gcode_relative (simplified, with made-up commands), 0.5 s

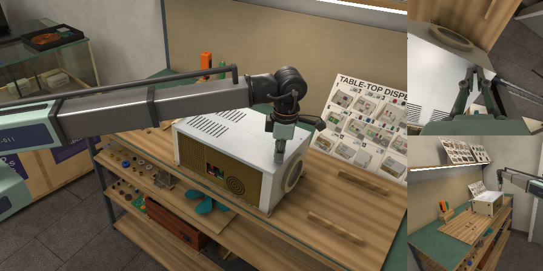R 648 -625 214, 0 0 -100, -87 -50 0, 7. Base. Camera -33 -926 829, 61 52 -60, 63 -77 -2

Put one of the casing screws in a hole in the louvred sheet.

G91 G1 X0.1 Y-0.2 Z-6.0 A0.0 B0.0 C0.0 S0.0
